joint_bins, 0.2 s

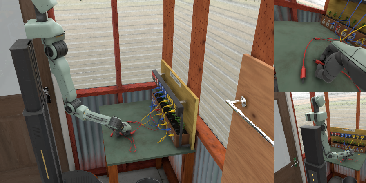R joints 39 4 85 41 -93 -65, 449 -108 -1, -18 29 -94, 83 55 1, 7, tips 23 37 129, 24 75 130, 8 53 89, -13 48 80. Torso joints 790. Base. Camera 287 -1622 1121, 17 88 -45, 98 -20 -2

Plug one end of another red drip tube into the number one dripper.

128 128 129 128 127 128 6 128 128 128 128 126 128 128 128 128 128 128 128 128 128 128 128
